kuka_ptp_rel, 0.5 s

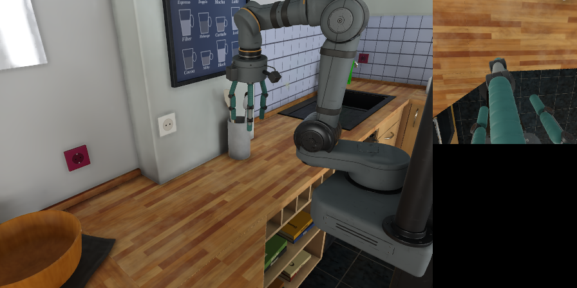R joints -21 9 -13 111 -33 93 -59, 432 78 357, 8 -7 -99, 69 -72 11, 89. Torso joints 874. Base. Camera -132 765 686, 65 -63 -42, -71 -71 -4

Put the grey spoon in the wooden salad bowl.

PTP_REL {A1 17.08, A2 -2.56, A3 2.70, A4 -3.09, A5 5.97, A6 -11.17, A7 -24.23}
